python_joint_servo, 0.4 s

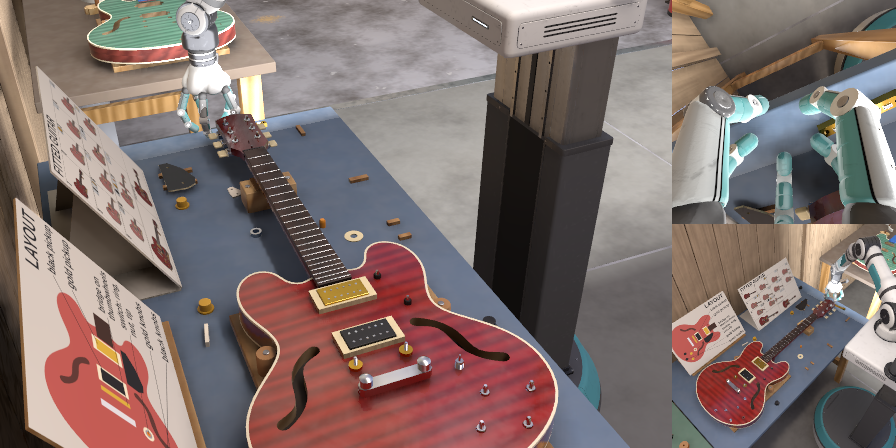R joints 34 68 78 0 34 -135, 557 -339 23, -1 0 -100, -19 98 0, 60, tips 0 -38 146, 36 -12 146, 22 31 146, -22 31 146, -36 -12 146. Torso joints 884. Base. Camera 855 1221 802, -29 -77 -56, -93 37 -3
arm.servo_j([0.598, 1.185, 1.360, -0.004, 0.600, -2.356])
arm.gripper.move(0.060)
arm.move_thumb(0.000, -0.038, 0.146)
arm.move_index(0.036, -0.012, 0.146)
arm.move_middle(0.022, 0.031, 0.146)
arm.move_ring(-0.022, 0.031, 0.146)
arm.move_little(-0.036, -0.012, 0.146)
torso.move(0.884)
base.move(0.000, 0.000, 0.000)

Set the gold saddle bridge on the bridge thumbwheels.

arm.servo_j([0.620, 1.162, 1.420, -0.005, 0.562, -2.378])
arm.move_middle(0.023, 0.031, 0.146)
arm.move_little(-0.035, -0.011, 0.146)
